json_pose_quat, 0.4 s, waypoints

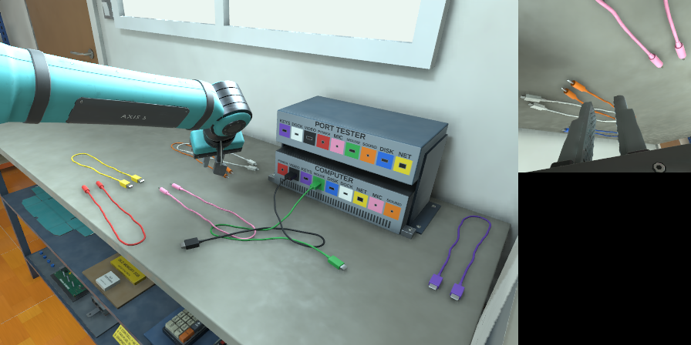R 610 91 97, 30 56 -78, -88 47 -1, 21. Base. Camera 99 -491 465, 68 57 -46, 65 -76 1
{"arm": {"position": [0.610, 0.091, 0.097], "rotation": [0.290, -0.489, 0.805, 0.169], "gripper": 0.021}, "base": [0.000, 0.000, 0.000]}

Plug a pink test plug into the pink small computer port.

{"arm": {"position": [0.570, 0.157, 0.077], "rotation": [0.195, -0.684, 0.674, 0.199]}}
